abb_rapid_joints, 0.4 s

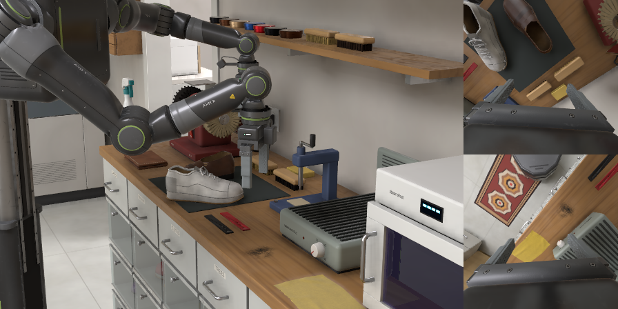R joints 45 -17 72 -9 -115 18, 579 -16 1100, 0 0 -100, 0 100 0, 110. L joints -14 82 85 83 -76 -9, 341 649 1100, 0 0 -100, 0 100 0, 110. Torso joints 931. Camera 1043 -1472 1574, -32 91 -27, 94 34 -1
T_ROB_R: MoveAbsJ [45.2,-17.0,71.5,-9.0,-115.1,18.0], vmax, fine, tool0;
T_ROB_R: g_MoveTo 110.0;
T_ROB_L: MoveAbsJ [-13.9,81.8,84.6,83.5,-75.7,-9.1], vmax, fine, tool0;
T_ROB_L: g_MoveTo 110.0;
Set_torso [931.0];

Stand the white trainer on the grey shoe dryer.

T_ROB_R: MoveAbsJ [45.1,-17.0,71.8,-9.1,-115.3,18.0], vmax, fine, tool0;
T_ROB_L: MoveAbsJ [-20.9,84.0,92.4,83.0,-67.7,-1.0], vmax, fine, tool0;
